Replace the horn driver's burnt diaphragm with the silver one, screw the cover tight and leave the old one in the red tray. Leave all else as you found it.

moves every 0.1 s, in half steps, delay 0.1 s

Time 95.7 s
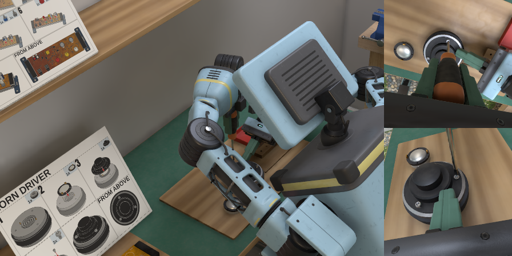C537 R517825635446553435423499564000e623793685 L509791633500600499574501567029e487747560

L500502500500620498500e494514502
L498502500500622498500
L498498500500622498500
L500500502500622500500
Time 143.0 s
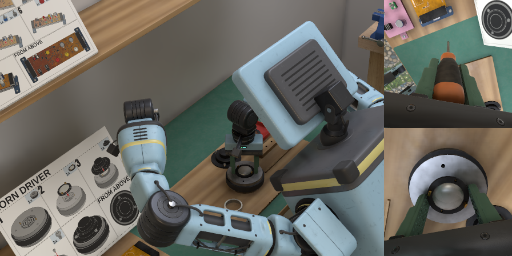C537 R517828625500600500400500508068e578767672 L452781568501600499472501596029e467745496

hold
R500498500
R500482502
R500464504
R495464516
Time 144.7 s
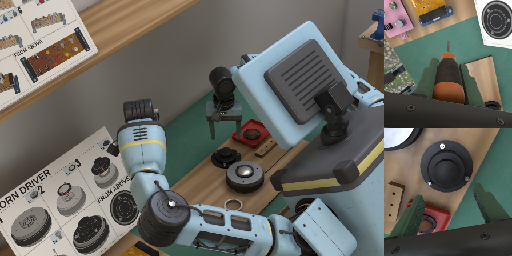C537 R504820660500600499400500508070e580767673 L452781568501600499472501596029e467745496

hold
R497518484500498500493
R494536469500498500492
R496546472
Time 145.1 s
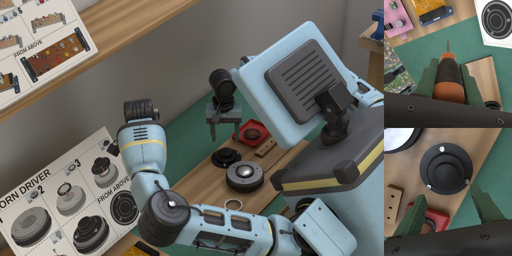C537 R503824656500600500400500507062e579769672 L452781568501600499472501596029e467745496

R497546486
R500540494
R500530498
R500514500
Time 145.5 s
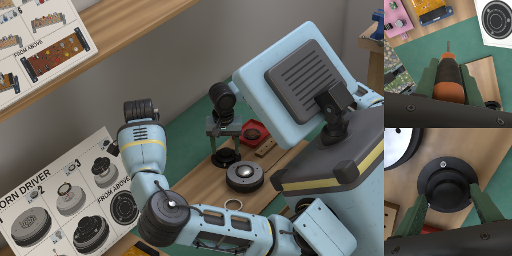C537 R503832654500600500400500508062e578773672 L452781568501600499472501596029e467745496

hold
hold
R500500500500500500460
R500500500500500500460
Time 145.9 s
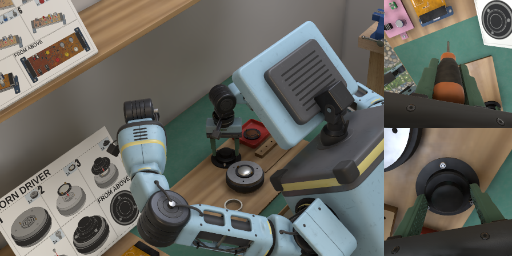C537 R503833654500600500400500507053e578773672 L452781568501600499472501596029e467745496

R500500500500500500460
R500500500500500500490
R500500500500500500490
R500500500500500500490
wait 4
R500474500e500478498
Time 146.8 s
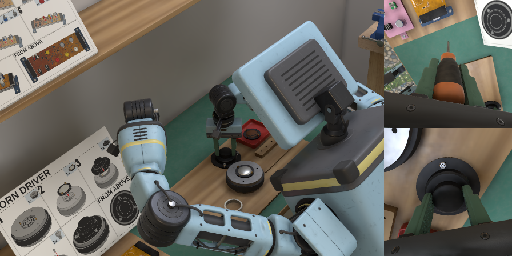C537 R503833654500600500400500507042e578773673 L452781568501600499472501596029e467745496

R500448500
R500428498
R502426496
R507440486
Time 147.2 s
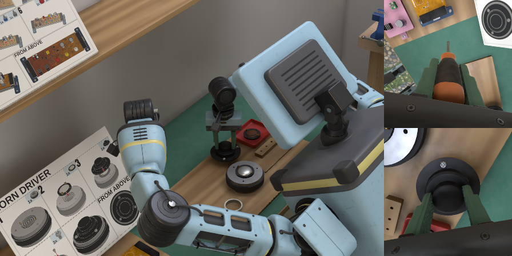C537 R503822654500600500400500507042e578766672 L452781568501600499472501596029e467745496

R514464469
R524484446e506484500
R534494426e508482501
R542498415
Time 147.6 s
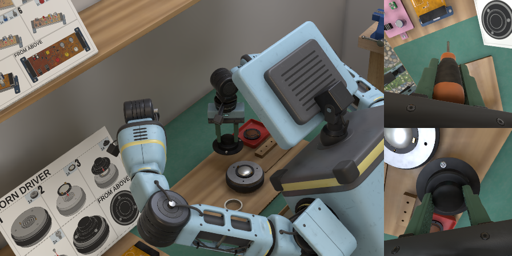C537 R507815646500600500400500507042e580762672 L452781568501600499472501596029e467745496

R543500411
R536500422
R529502440
R517508463
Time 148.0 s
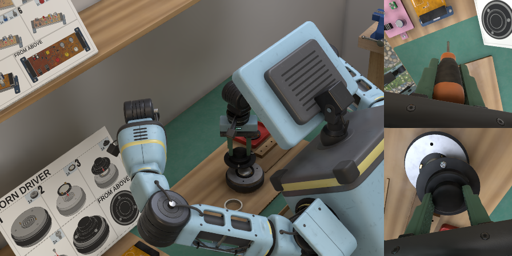C537 R516815629500600500400500507042e579761671 L452781568501600499472501596029e467745496

R509516483
R502512494
R500504498e500492498
Re500492498
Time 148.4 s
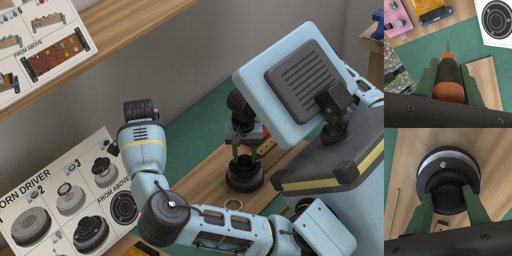C537 R517817625500600500400500508042e579762671 L452781569501600499472501596029e467745496

hold
hold
hold
R500502502
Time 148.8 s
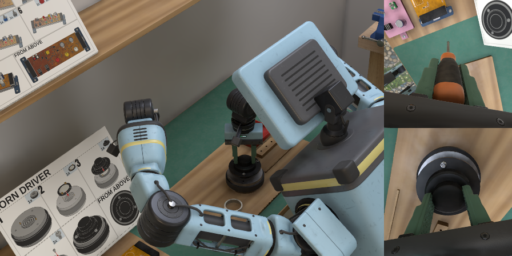C537 R517817625500600500400500507042e579761671 L452781568501600499472501596029e467745496

R500506502
R500510502500502500500
R500512500
R500512500
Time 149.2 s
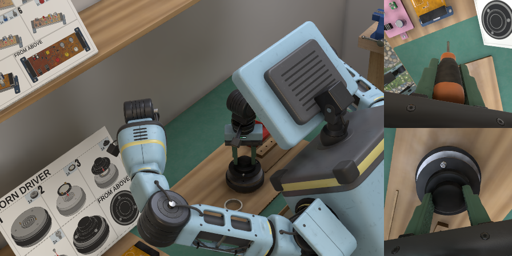C537 R517819625500600500400500508042e579763671 L452781568501600499472501596029e467745496

R500510500
R500510500
R500512498
R500512498
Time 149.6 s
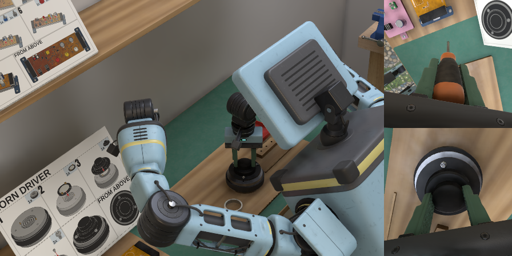C537 R517822625500600500400500508042e579764672 L452781568501600499472501596029e467745496

R500508500
R500504500
R500504500
R500504500
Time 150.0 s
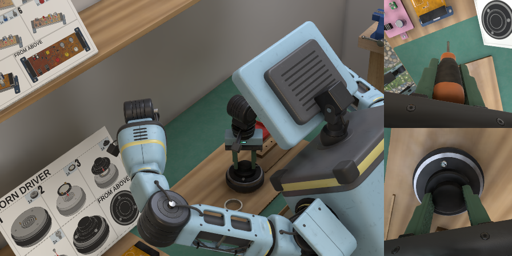C537 R517823625500600500400500508042e579765672 L452781568501600499472501596029e467745496

hold
hold
R500500500
hold
hold
hold
R500500500500500500520
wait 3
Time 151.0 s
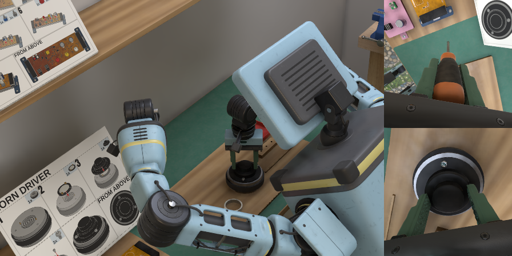C537 R517823625500600500400500508062e579765672 L452781568501600499472501596029e467745496

R500494500
R500474500
R500456502498500500500 L504500504
R502460504492504503500 L519500519500498500500
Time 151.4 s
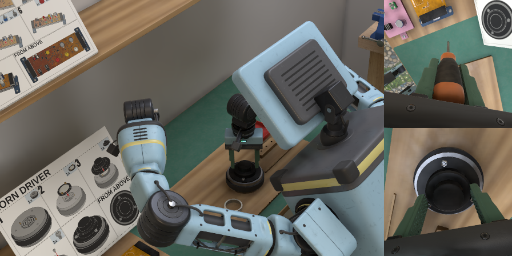C537 R517819625500600500400500508062e579763672 L452781569501600499472501596029e467745496

R503476508485508507500 L535502539500496500500
R505494512477514508500 L552502560500494500500
R507504517473518510500 L563504571500492500500
R507506517469518512500 L569504575500490500500
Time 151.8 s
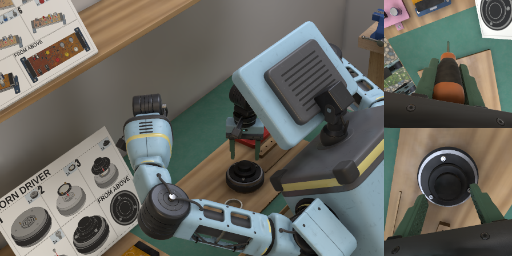C537 R518815627495599487401497516062e587766677 L460781578501600499468501595029e467743505

R509504517467518514460e564532531 L569502575500490500500e515476569
R507504517467520514460 L569502575500492500500e521474572
R507504519469520514460 L567504575500492500500
R507506519469518514460 L569504575502490500500
